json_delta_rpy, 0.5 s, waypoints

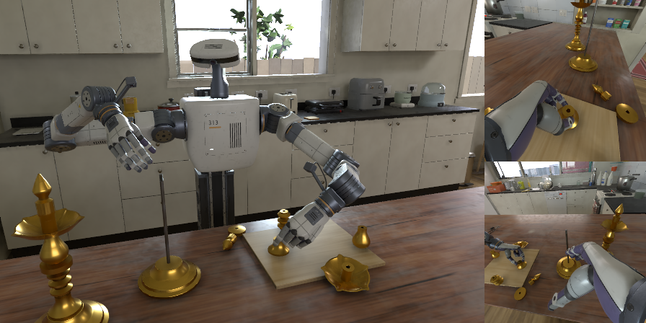R 440 -286 269, 10 63 -77, 99 -16 0, 96, tips 15 -12 123, 21 106 124, 4 106 125, -13 107 122, -28 104 102. L 590 26 45, -49 -40 -78, -63 78 0, 12, tips 15 -28 124, 15 -66 125, 7 -45 63, -10 -43 56, -22 -41 51. Base. Camera 1337 -302 505, -92 28 -29, 29 96 -2

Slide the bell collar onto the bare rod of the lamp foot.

{"right": {"position": {"x": -0.1, "y": -0.1, "z": 0.0}, "thumb": {"thumb_x": -0.1, "thumb_y": 0.1, "thumb_z": 0.0}}, "left": {"position": {"x": 0.1, "y": 0.1, "z": 15.1}, "grip": 0.00, "thumb": {"thumb_x": 4.0, "thumb_y": -29.2, "thumb_z": -12.1}, "index": {"index_x": 5.0, "index_y": 27.9, "index_z": -12.0}, "middle": {"middle_x": 0.0, "middle_y": 0.2, "middle_z": 0.1}, "ring": {"ring_x": -0.1, "ring_y": -0.2, "ring_z": -0.1}, "little": {"little_x": 0.3, "little_y": 0.0, "little_z": 0.0}}}
